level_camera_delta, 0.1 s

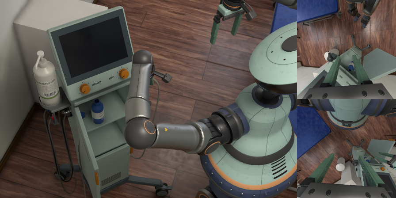R 311 990 1029, 0 100 -1, -86 0 -51, 80. L 65 1196 952, 14 96 26, -29 29 -91, 38. Camera 2414, 4 80 60, 100 -5 0

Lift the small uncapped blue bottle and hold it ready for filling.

R493516503494503500500 L487536514506483494500
